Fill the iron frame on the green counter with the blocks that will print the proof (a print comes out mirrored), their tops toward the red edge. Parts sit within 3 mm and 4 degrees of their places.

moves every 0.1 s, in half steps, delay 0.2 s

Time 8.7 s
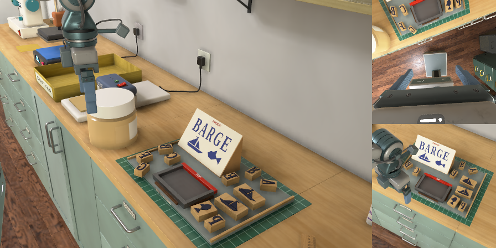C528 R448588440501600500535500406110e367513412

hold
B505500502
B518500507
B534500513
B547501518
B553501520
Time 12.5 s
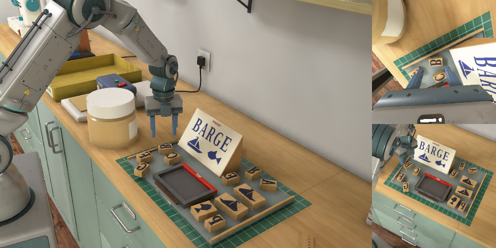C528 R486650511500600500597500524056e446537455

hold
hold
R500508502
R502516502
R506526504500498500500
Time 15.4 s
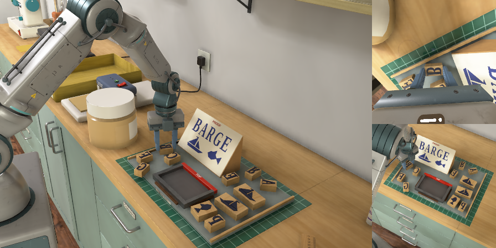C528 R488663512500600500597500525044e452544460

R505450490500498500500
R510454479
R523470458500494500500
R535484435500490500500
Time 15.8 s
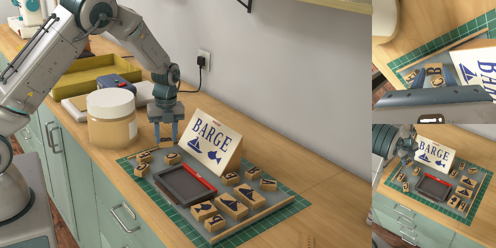C528 R488655511500600500597500525044e449540457

R543496417500486502500
R547498409500482500500
R548500405500478500500
R548500405500476500500
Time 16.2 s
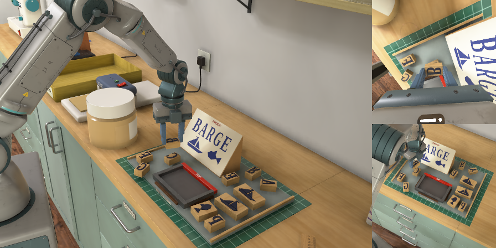C528 R495650499500600500595500532044e450537448

R550502406500476500500
R549506408500478500500
R545514409500482500500
R543520415500486500500
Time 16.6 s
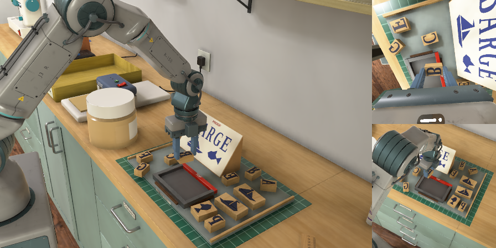C528 R506651477500600500587500549044e454537433

R533524434500490498500
R523526458500494498500
R512518479
R505510492
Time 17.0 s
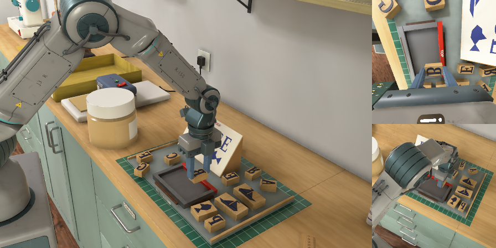C528 R514655461500600500582500557044e458540426

R500504498
hold
hold
hold
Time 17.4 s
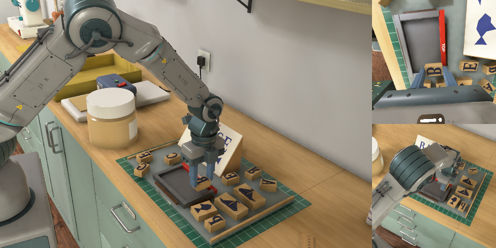C528 R515657459500600500582500557044e459540425

hold
R498504500500498500500
R498508498
R498514498
R500518498
R504516498
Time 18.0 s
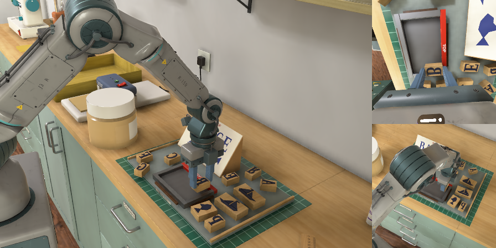C528 R515659459500600500581500558044e460541425

R506510498
R504506498
hold
hold
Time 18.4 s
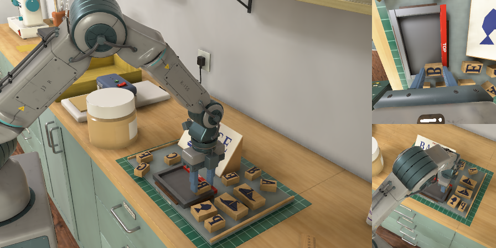C528 R516661458500600500581500558044e461542425

hold
R500500500500500500510
R500500500500500500509
hold
hold
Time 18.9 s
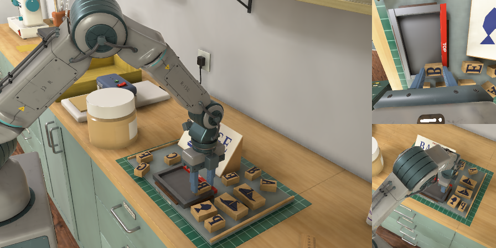C528 R516662458500600500581500558053e461543425

R500498500
R500490500
R502476500
R504460500500502500500
R520456504500508500504
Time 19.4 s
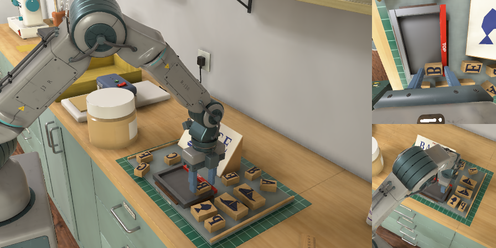C528 R516660458500600500581500558053e461542425

R544464507500516500500
R569480510500528502500
R593494511500544502500
R607500515500556500500
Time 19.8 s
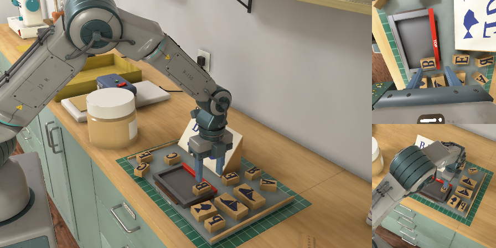C528 R524652460500600500588500548057e461543426

R613502517500564500500
R611502517500564500500
R609504515500558498500
R595508514498546498500
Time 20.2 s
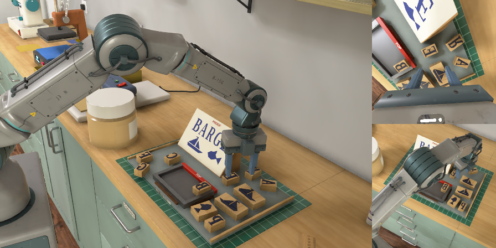C528 R544652463499600500599501512057e470553431

R571516510500530498500
R544518505500516498500
R520512502
R508506501500502498500
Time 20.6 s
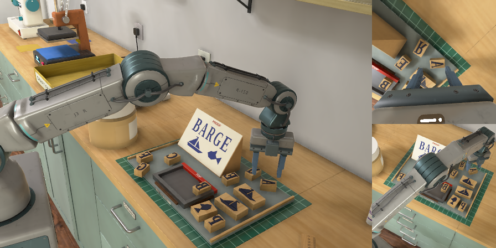C528 R562654465499600500598501483057e480574439

hold
hold
hold
hold
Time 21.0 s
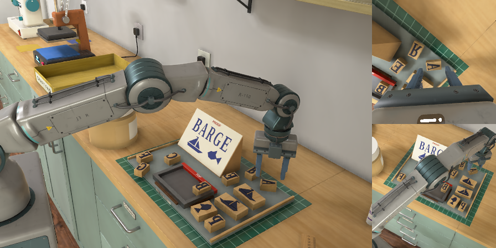C528 R563655465500600500598500481057e481578440

hold
R500508502
R500518502
R500528502
R500530502500498500500
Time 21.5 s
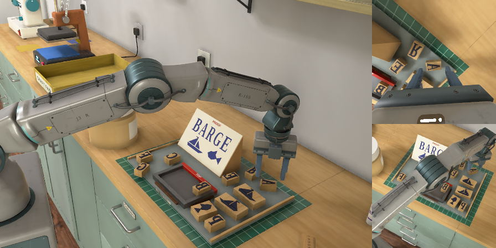C528 R563656465500600500598500481057e481578440

R500526500
R500518500
R500510500
hold
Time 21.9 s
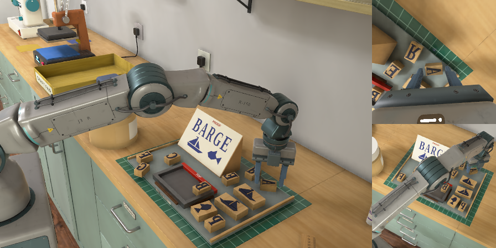C528 R563662466500600500598500482057e482581440

hold
R500500500500500500481
hold
hold
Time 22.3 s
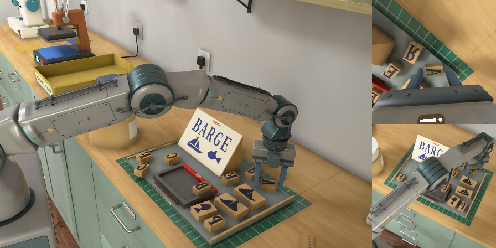C528 R563663466500600500598500482055e482582440

hold
R500500500500500500493
R500500500500500500504
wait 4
R500494500
R500486500
R500468500
R498452500
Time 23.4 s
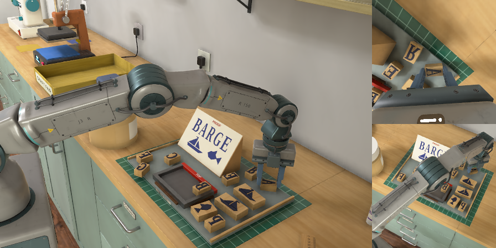C528 R563662466500600500598500482044e482582440

R486448499500496500500
R470454500500492500500
R442470499500482502500
R416486497500470502500
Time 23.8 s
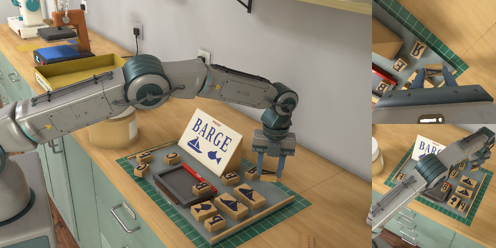C528 R562653466501600500599499484044e481576440

R398496496500456500500
R390498497500446500500
R388498497500440502500
R388500497500440502500
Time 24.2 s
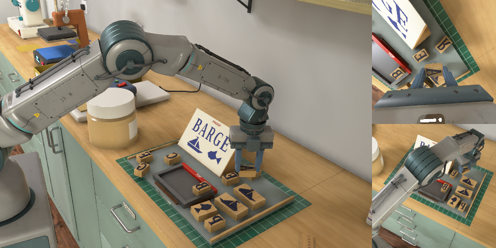C528 R544651465501600500600499509044e472557435

R392502497500446502500
R398504498500456500500
R420512500500470500500e469468482
R444518498500482502500e485486489
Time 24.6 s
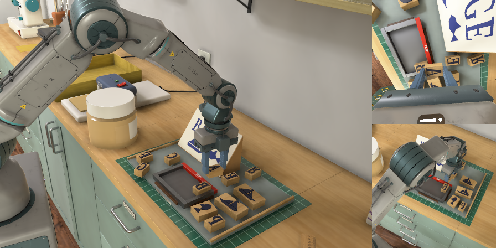C528 R521651465500600500588500548044e461542430

R472518498
R490512501
R498504502500500500500
hold
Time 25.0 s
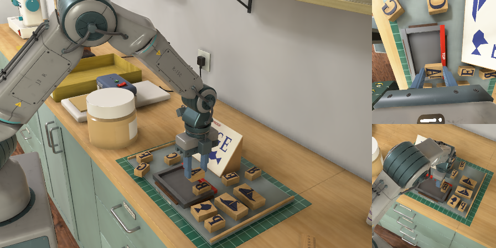C528 R511654465500600500582500558044e456538428

R500500498
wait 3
R500504498
R502508498
R502516498
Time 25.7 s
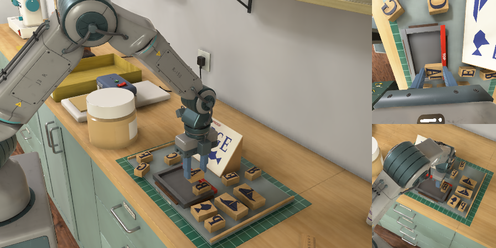C528 R511654464500600500582500558044e456538428

R502522498
R500524498
R502522500
R502516500
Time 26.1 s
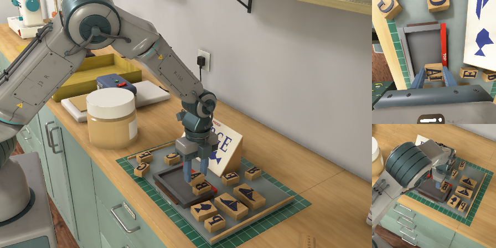C528 R511658464500600500582500558044e458540428

R504510500
R504506500
hold
hold
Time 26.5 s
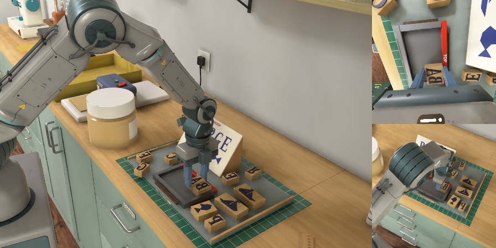C528 R512661464500600500582500558044e460542428

hold
R500500498500500500510
R500500498500500500509
hold
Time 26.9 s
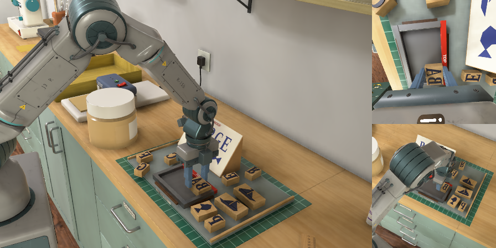C528 R512662464500600500582500558054e460542428

hold
R500496500
R500490500
R502478500
R504462500
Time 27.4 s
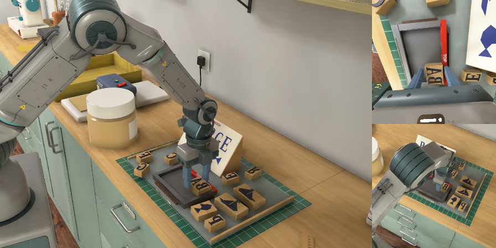C528 R512661464500600500582500558053e460542428

R518456501500498500504
R540462503502496500500
R567478509504496502500
R591492517506494504500
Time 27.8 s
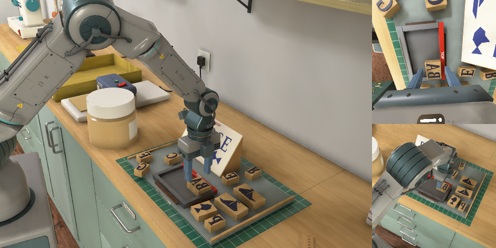C528 R514654464500600500581500558057e458540427

R602500526507492507500
R606502532507490507500
R601502540508490505500
R596502550508492503500
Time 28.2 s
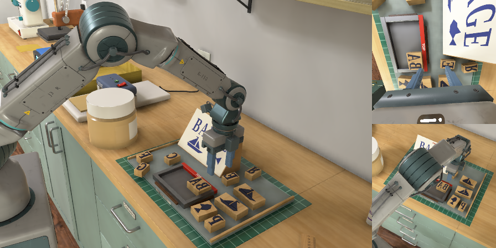C528 R531652467497600504579500562057e467549427

R580508549506494502500
R559516539504496502500
R536518523
R517514509
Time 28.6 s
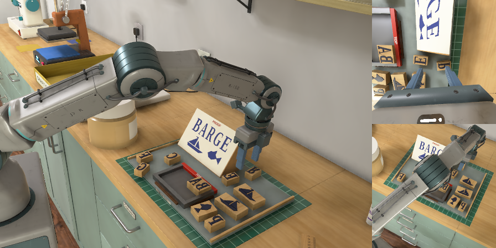C528 R550652477492599508575501567057e479570434

hold
hold
R500500500
hold
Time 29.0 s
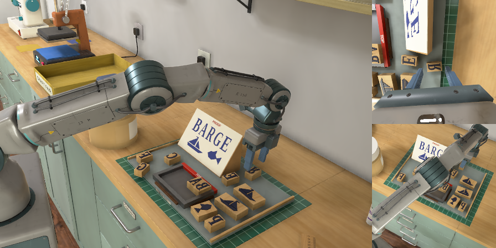C528 R555655480492599509574500567057e482579439

hold
hold
R500508502500498500500
R500516502
R500526502
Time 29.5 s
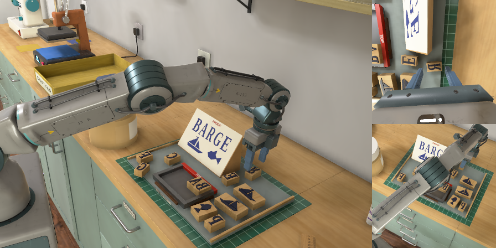C528 R555656480492599509574500567057e482579439

R500530500
R500526500
R500518500
R500508500
